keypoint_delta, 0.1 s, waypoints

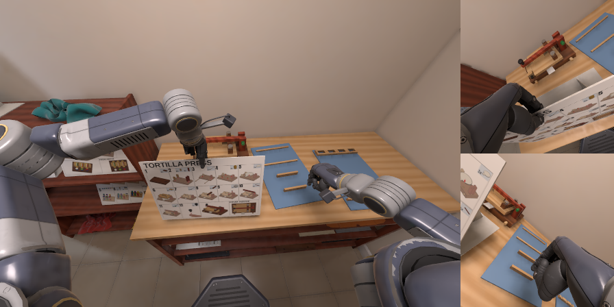R 295 481 315, -3 98 20, -17 -21 96, 0, tips 21 44 80, 17 48 124, 6 44 75, -10 40 66, -22 38 59. L -94 396 341, 4 97 -25, 16 -26 -95, 0, tips 14 -39 124, 25 -49 125, 5 -52 125, -10 -43 55, -22 -42 50. Base. Camera 702, 0 72 70, 100 0 0

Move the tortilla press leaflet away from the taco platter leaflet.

R499499498501500502501500502t500499500i500500500m500500499r500499501l500500500 L501507496498500495498502504t505467483i493516492m500514492r500500500l501501501 B500500500
